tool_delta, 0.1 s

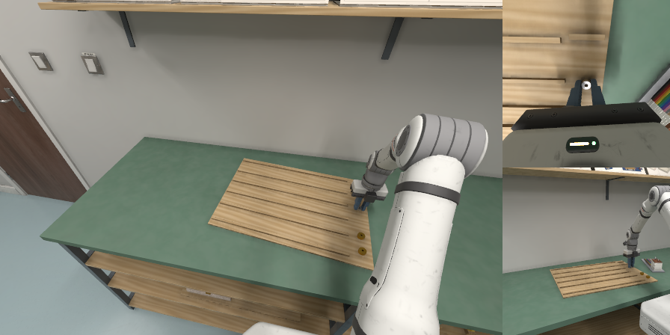R 428 672 548, 0 100 0, 98 0 -20, 17. Base. Camera 698, 0 65 76, 100 0 0

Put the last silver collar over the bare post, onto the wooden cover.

R499500470500500501491
